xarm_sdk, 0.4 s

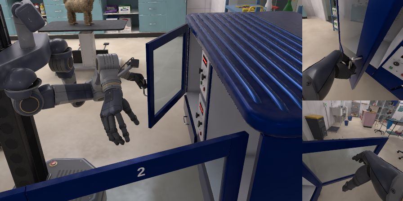R 484 -409 892, 46 -19 -87, -26 -96 7, 94, tips 15 -9 124, 21 99 126, 4 102 125, -12 102 122, -27 98 105. L 499 514 614, 58 -35 -74, -52 -86 -1, 0, tips 11 -48 122, 19 -53 125, 5 -60 125, -13 -59 122, -28 -54 109. Camera 558 -1093 1353, -1 89 -46, 100 0 -2
right.set_servo_cartesian([483.8, -408.6, 892.0, 175.3, -29.5, -13.0])
right.set_gripper_position(837)
right.move_thumb(14.9, -8.9, 124.0)
right.move_index(21.0, 98.9, 126.3)
right.move_middle(3.9, 102.3, 125.4)
right.move_ring(-12.5, 102.3, 121.6)
right.move_little(-27.1, 98.2, 105.5)
left.set_servo_cartesian([498.5, 513.5, 614.1, -179.3, -42.6, -31.6])
left.set_gripper_position(0)
left.move_thumb(11.5, -47.7, 121.7)
left.move_index(18.9, -52.6, 124.8)
left.move_middle(5.0, -59.9, 125.0)
left.move_ring(-13.0, -59.2, 122.0)
left.move_little(-27.7, -54.2, 109.2)

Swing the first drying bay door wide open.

right.set_servo_cartesian([483.7, -408.9, 892.0, 175.3, -29.5, -13.0])
right.set_gripper_position(836)
right.move_index(21.3, 103.0, 125.0)
right.move_middle(4.0, 102.0, 125.3)
right.move_ring(-12.5, 102.6, 121.7)
right.move_little(-28.1, 101.3, 104.3)
left.set_servo_cartesian([475.6, 526.1, 613.8, -179.8, -42.3, -33.3])
left.move_thumb(19.0, -74.5, 106.8)
left.move_index(19.9, -40.4, 119.3)
left.move_middle(4.6, -50.4, 120.8)
left.move_ring(-11.1, -50.0, 118.0)
left.move_little(-27.6, -54.9, 109.2)
